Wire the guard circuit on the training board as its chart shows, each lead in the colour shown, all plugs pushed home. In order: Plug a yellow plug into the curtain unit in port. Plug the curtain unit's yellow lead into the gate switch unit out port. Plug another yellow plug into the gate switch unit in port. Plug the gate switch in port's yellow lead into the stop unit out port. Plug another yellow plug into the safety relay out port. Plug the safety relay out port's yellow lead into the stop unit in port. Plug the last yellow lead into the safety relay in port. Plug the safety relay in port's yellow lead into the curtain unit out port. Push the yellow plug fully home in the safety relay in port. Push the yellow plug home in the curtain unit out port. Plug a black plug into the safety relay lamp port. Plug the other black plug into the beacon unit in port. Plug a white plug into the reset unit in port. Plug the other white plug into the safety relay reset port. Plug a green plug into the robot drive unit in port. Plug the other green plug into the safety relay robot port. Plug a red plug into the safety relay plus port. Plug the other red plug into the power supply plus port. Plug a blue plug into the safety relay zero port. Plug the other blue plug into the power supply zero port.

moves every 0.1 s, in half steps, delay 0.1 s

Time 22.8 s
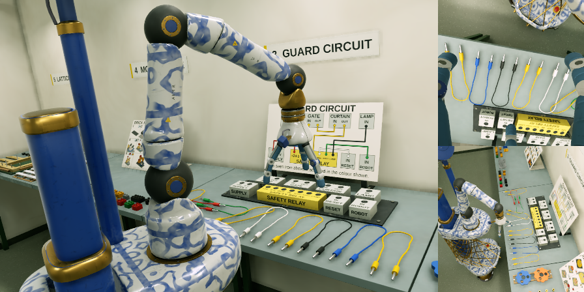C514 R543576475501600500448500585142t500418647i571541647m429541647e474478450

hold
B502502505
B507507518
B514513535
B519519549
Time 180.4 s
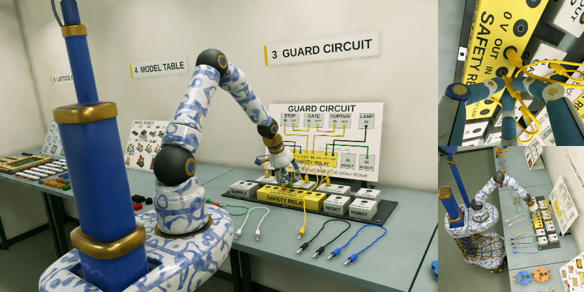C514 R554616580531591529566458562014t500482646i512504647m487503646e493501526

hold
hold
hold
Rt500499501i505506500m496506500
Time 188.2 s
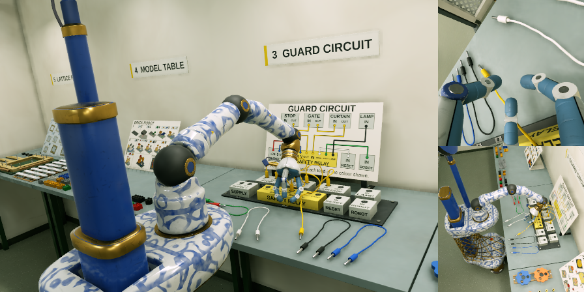C514 R544624548475567430522575563030t500477647i520511647m480512647e507542545

hold
hold
hold
R514492461500502500500
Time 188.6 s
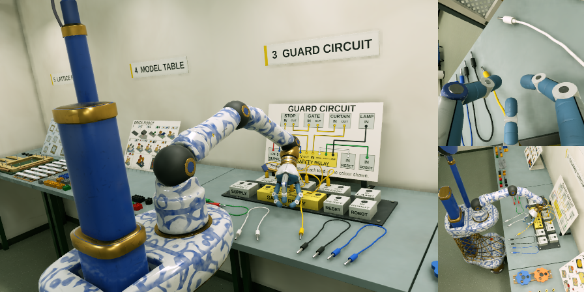C514 R543625547475565428521576561030t500477647i520511647m480512647e507544545

R528484421500504500500
R534488408500506500500
R530502416500506500500
R525520429e517496485
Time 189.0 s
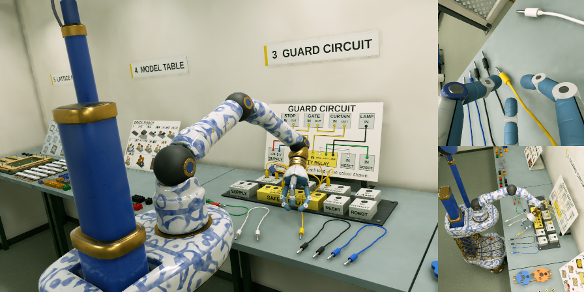C514 R550624530472565429523576561030t500477647i520511647m480512647e512536539

R521530441500502500500
R510522465
hold
R500500500
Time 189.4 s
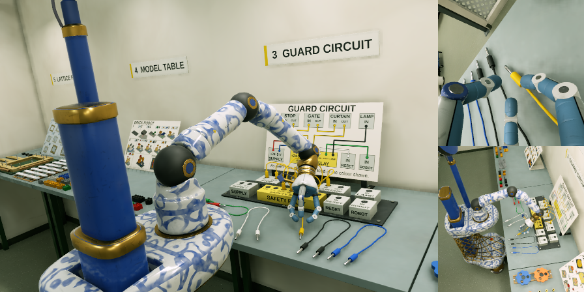C514 R552629521471565429523576560030t500477647i520511647m480512647e514537538

hold
R500502498502500498500
R495506488512498493500
R493510480524498491500
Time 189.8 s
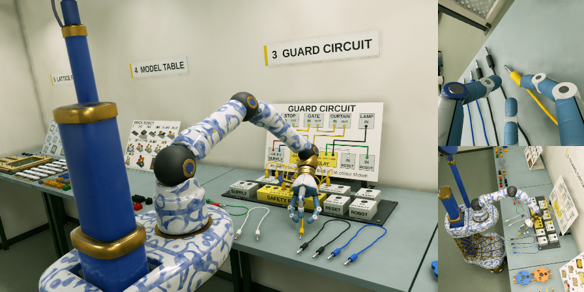C514 R552629521473566430524575562030t500477647i520511647m480512647e514537538

R491514480525496489500
R491516484522496491500
R494518490514498495500
R498520492508500498500
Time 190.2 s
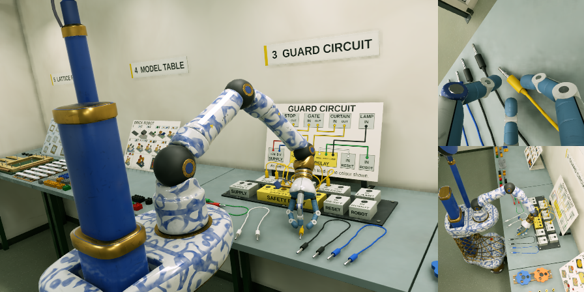C514 R551633517479578442527562574030t500477647i520511647m480512647e512526534

R500520496
R500516498
R500510500
Ri500503501
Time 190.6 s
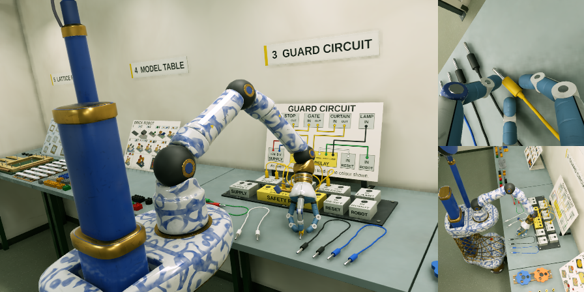C514 R551636517480580443528560575028t500477647i519508645m480508645e512526534

Rm500504502
Ri501505502m500505502
Rt500503500i499503502m501504502
Rt500506500i496501501m504501501
hold
Rt500506500i496501501m504501501
Rt500506500i496501501m504501501
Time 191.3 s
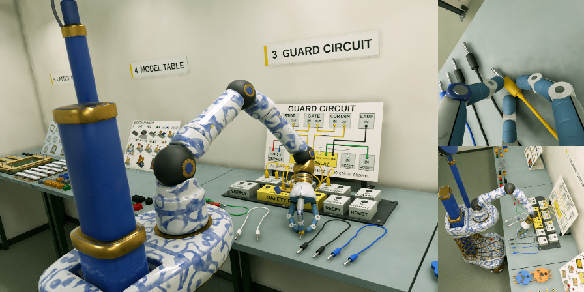C514 R551637517480580443528560575018t500483647i516506646m484506646e512527534

Rt500506500i496501501m504501501
Rt500500499i496500501m504500501
Rt500503498i498501499m502501499
Rt500507497i494499497m506499497
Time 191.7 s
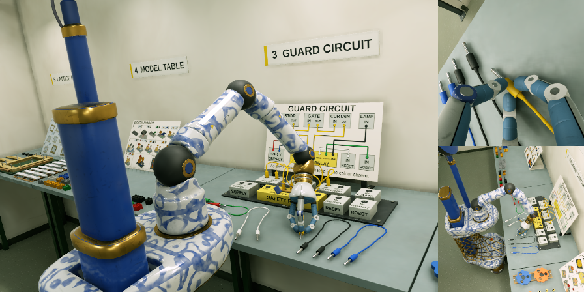C514 R551637517480580443528560575013t500486647i513505647m487505647e512527534

Rt500508497i492498496m508498496
hold
Rt500507497i491497496m508497496
Rt500508496i490497495m509497495
Ri490496495m510496495
hold
Rt500497499
Ri493497497m507497497
Rt500497500m507498497
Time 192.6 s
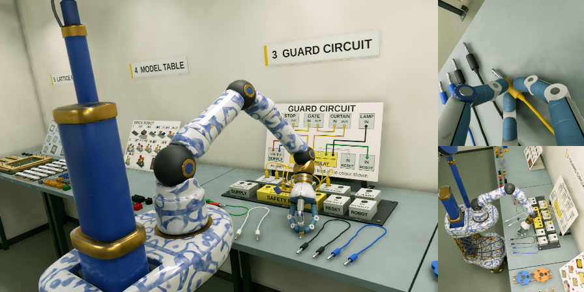C514 R551637517480580443528560575011t500486646i513504645m488504645e513527534

Rt500496500i493499497
Rt500496500
Rt500496500
hold
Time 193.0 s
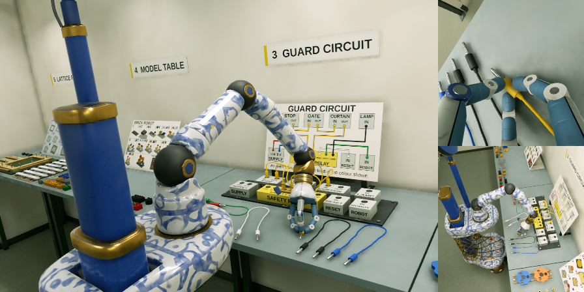C514 R551637517480580443528560575014t500481646i513503645m488503645e513527534

hold
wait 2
R500492500
R500486500
R500484500
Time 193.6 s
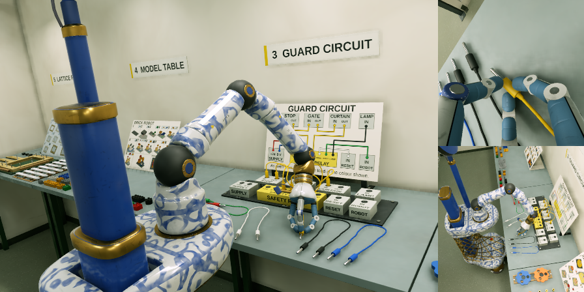C514 R551636517480580443528560575015t500480646i513503645m487503645e512526534

R500486500
R500490500
hold
hold
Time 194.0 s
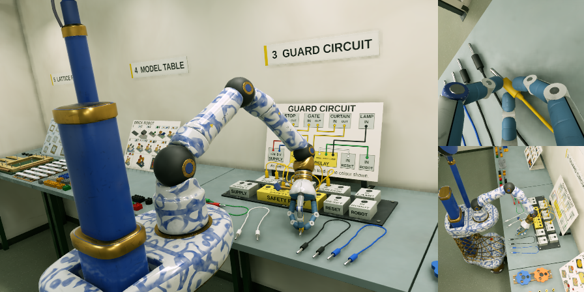C514 R551633517480580443528560575015t500480646i513503645m487503645e512524533

hold
R502484504502500500500
R506466510506502498500
R515448517512504495500
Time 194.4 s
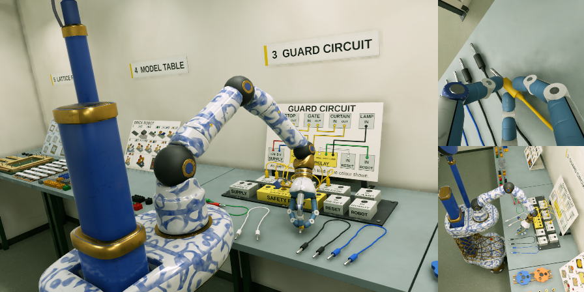C514 R552630518480581445529558576015t500480646i513503645m488503645e511521532

R523436525518504493500
R532422535524506491500
R536414542527506489500
R538408544529508489500
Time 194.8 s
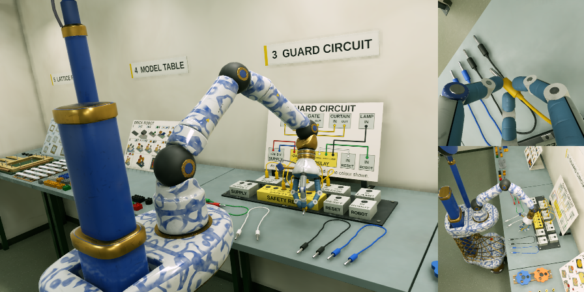C514 R557616524483589458534545582015t500480646i513503645m488503645e509513526

R540408544529508489500
R540408544527508487500
R540410546527508487500
R545418552529506487500
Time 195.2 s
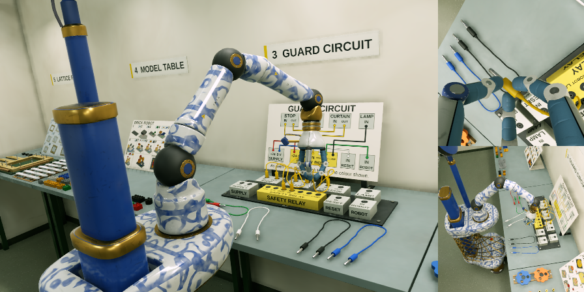C514 R566596535491597479543523588015t500480646i513503645m488503645e505502517

R549430556527506487500
R555446563527508487500
R562460571527508485500
R566470577527506485500
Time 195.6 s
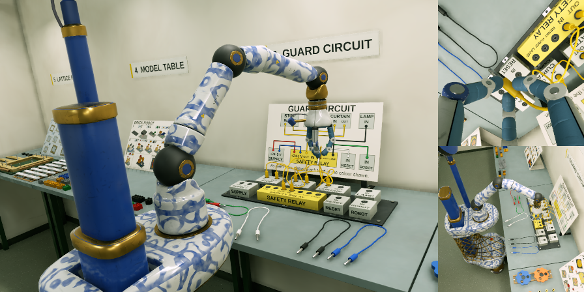C514 R577581548500600500548500588015t500480646i513503645m487503645e506500513

R568476581527506485500
R568480581527508485500
R568484579525508483500
R564496573521506485500
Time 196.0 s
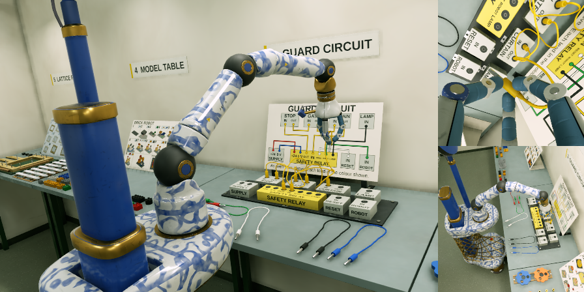C514 R594575568513597520552476582015t500480646i513503645m488503645e515510516

R553514564519504487500
R540544546514504491500
R525568529
R513590515500502498500e511536521
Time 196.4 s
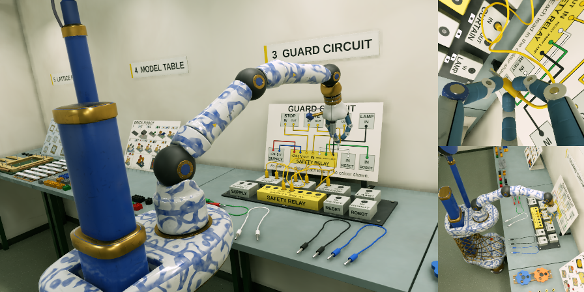C514 R602581578519594528552466578015t500480646i513503645m488503645e520518519

R504598506498500500500e507532520
R500592498502500498500
R498580494510500494500
R494558490517500487500
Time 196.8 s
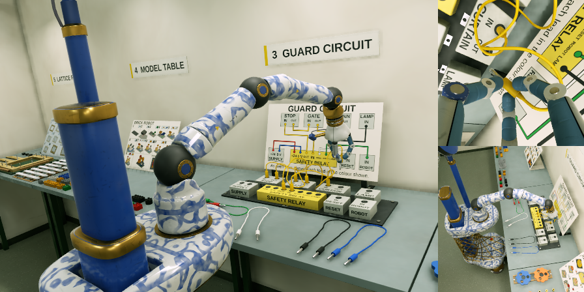C514 R604603580520593530552464577015t500480646i513503645m487503645e522524522

R491542488525500483500
R489534486529500481500
R489526486529500481500
R494514490517500487500
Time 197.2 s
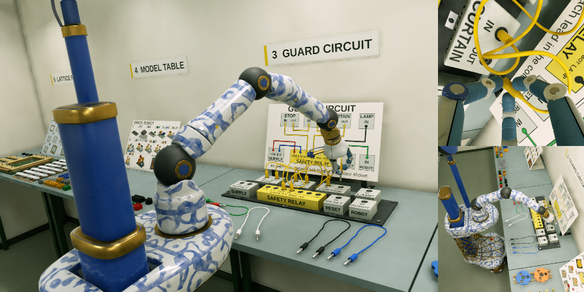C514 R602610578531584545547445569015t500480646i513503645m487503645e523517515

hold
hold
hold
R502506502
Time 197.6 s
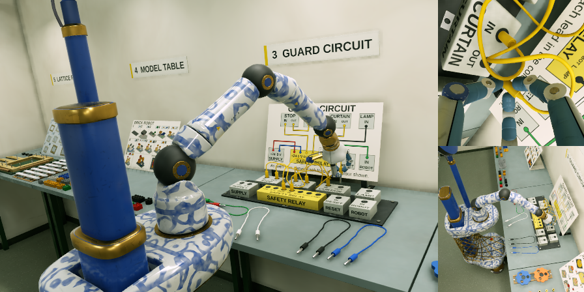C514 R602611577534580550544440566015t500480646i513503645m487503645e525516509

R506514504
R508516506
R506516504
R502514502
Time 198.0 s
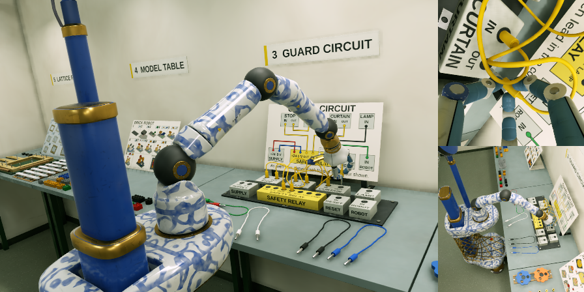C514 R604614578534580550544440567015t500480646i513503645m487503645e527519510

R502512502
R500508500
R498508498
R496506496
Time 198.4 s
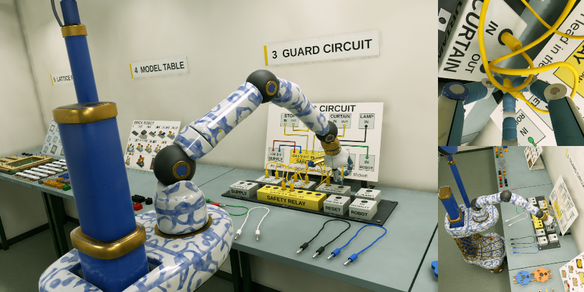C514 R604616579534580550544440566015t500480646i513505646m488505645e527520510

R496504492500500500500
R494502490
R492504490
R492506490
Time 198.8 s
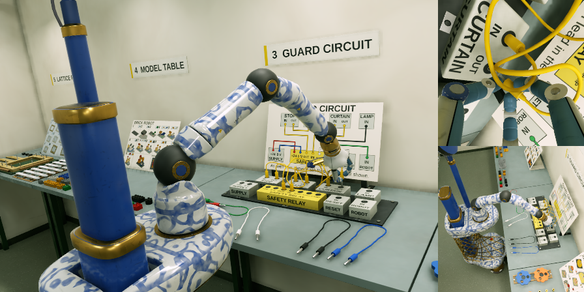C514 R602616577535579550544439566016t500480646i513505646m488505645e527518508

R494506490
R491506488
R492506490
hold
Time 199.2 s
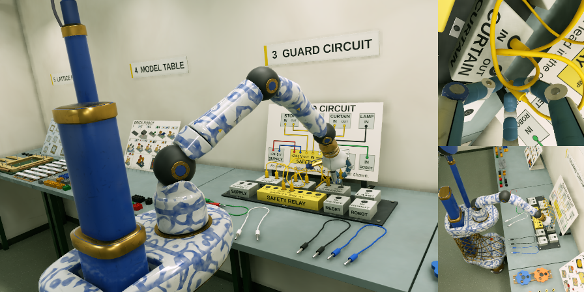C514 R601616575535579550544439566015t500480646i512505645m489505645e528517506

hold
hold
hold
R498498498
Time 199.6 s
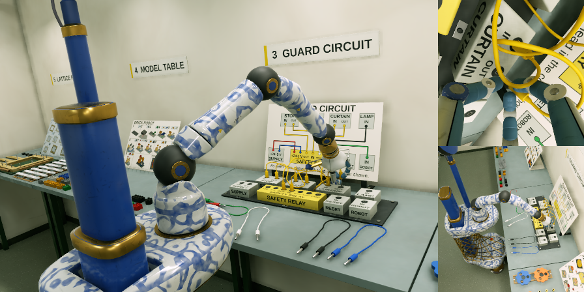C514 R601617575534580550544440566013t500480646i511504645m489504645e528517506

R496498496
R496498496
R494498494t500502501
hold
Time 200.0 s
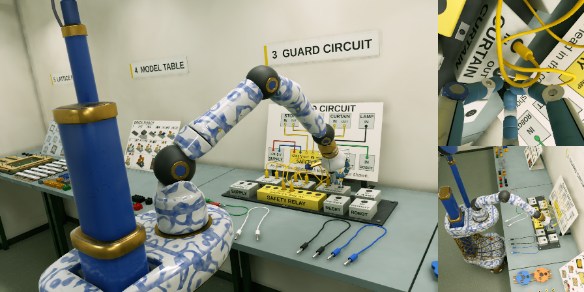C514 R600617574534580550544440566008t500480646i507503643m493503643e527517505

hold
hold
Rt500499500
hold
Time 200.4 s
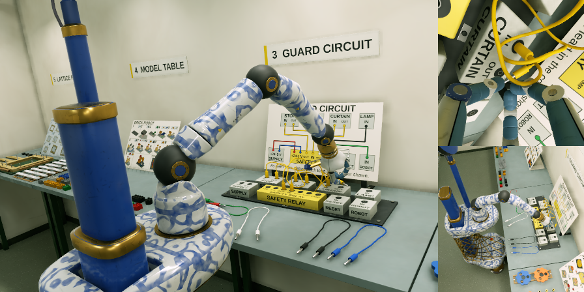C514 R600616574534580550544440566007t500481647i507503643m493503643e527516505

hold
hold
hold
hold
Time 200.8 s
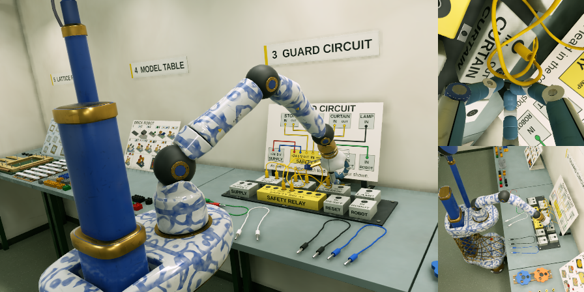C514 R600616574534580550544440566007t500481647i507503643m493503643e527516505

hold
R496464496t500501500i509506504m491506504
R488432493498502502500t500497500i515510504m487509504
R478426495496504504500i512508503
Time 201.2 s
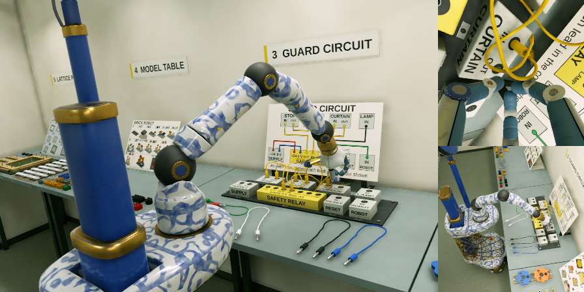C514 R599611573534580550544440566013t500481647i511506645m490505645e526514504

R466438502492506504500t500497500i506504501
R452452506488510509500
R436464509485516513500
R427478514481518515500
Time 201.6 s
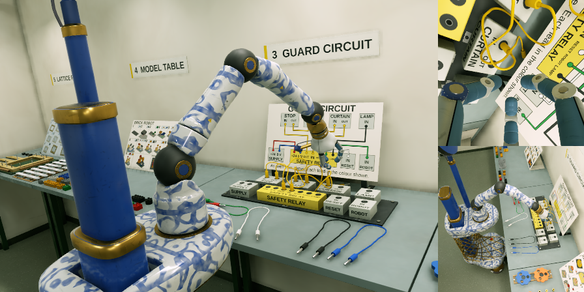C514 R590599574533584543551446567030t500478647i520512647m480512647e514504509

R423486516481520515500
R421498514481520517500
R420510512481520517500
R422520512483518517500
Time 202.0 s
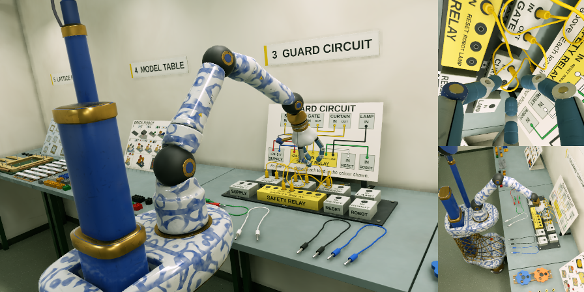C514 R571598576526593525568464564030t500477647i520512647m480512647e496499522

R424528512485518517500
R432532509487516517500
R444534509489514515500
R462536510490510510500
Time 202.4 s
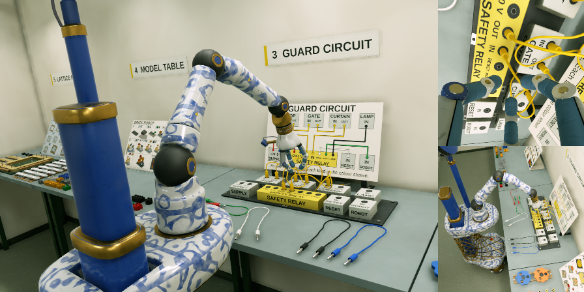C514 R556605578517598513579478558030t500477647i520512647m480512647e489502529

R480538509494506508500
R496538508
R504536506
R502522504e503516514
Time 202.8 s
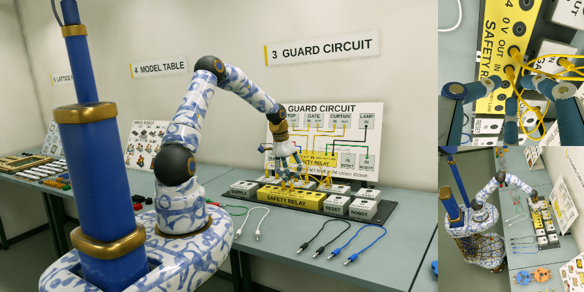C514 R554614580514598510581483556030t500477647i520512647m480512647e491507533

R500506502500500500500
R500500500
hold
hold
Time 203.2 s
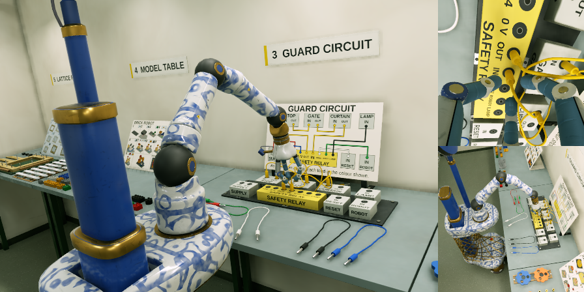C514 R554614580514598510581483556030t500477647i520512647m480512647e491508534

hold
hold
R502514500
R502528502
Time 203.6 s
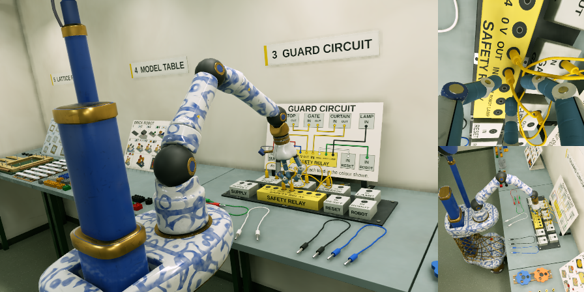C514 R554615580514598510581483556030t500477647i520512647m480512647e491508534

R502534504
R502532502
R502518500
hold
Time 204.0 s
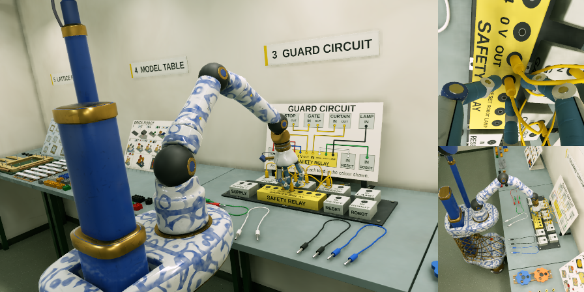C514 R555622581514599510581483556030t500477647i520512647m480512647e493511536

R500500500
hold
Rt500503500i497498500m503498500
Rt500505500i495497500m505497500
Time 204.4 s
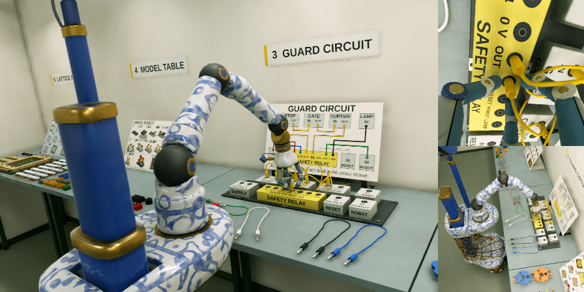C514 R555622581514598510581483556029t500478647i519511647m481511647e493512536

Rt500505500m505497500
Rt500505500i495497500m505497500
Rt500505500i495497500m505497500
Rt500505500i495497500m505497500
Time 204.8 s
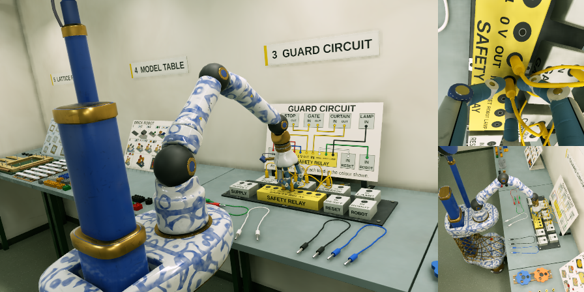C514 R555622581514598510581483556015t500485647i513508647m487508647e493512536

Rt500505500i495497499m503498499
Rt500501500i495497500m501499499
Rt500506497i493496496m509495495
Rt500515492i482489488m521488488
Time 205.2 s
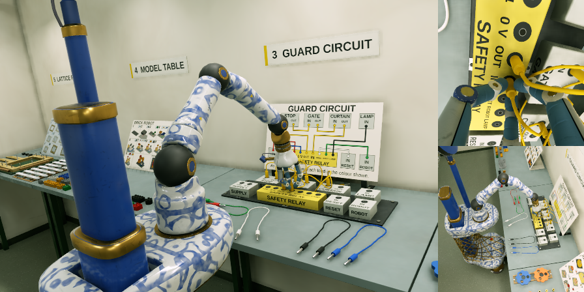C514 R555622581514598510581483556010t500487647i510506647m488507647e493512536

Rt500520488i476486481m527484481
Ri476486482m526485482
Rt500519489
hold
hold
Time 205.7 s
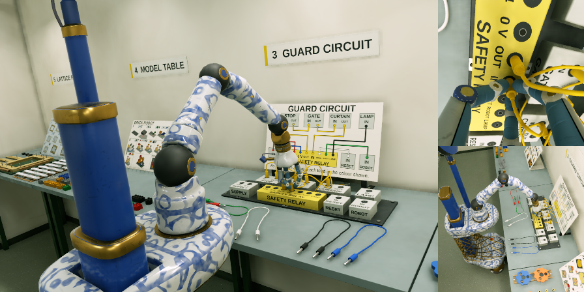C514 R555622581514598510581483556008t500488646i509505646m489507647e493512536

R500490500
R500482500
R500476500t500520488i475486481m527484480
R500472500t500522486i473484478m529483477
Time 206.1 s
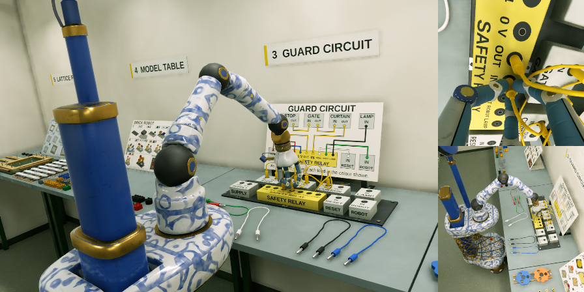C514 R555621581514599510581483556008t500488646i509505647m489507647e493511536

R500472500t500525484i470483475m532481474
R498474500t500526483i469482473m533481472
R498480500
R500482500t500520488i474486480m527483479
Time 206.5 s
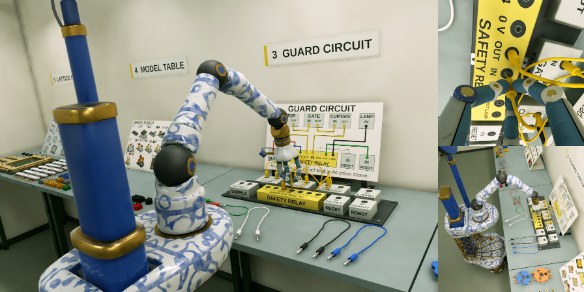C514 R555615581514598510581482556007t500489646i510505646m490507647e491508534

R500480500t500518490i477487483m525485482
R500482500
R500490498
hold
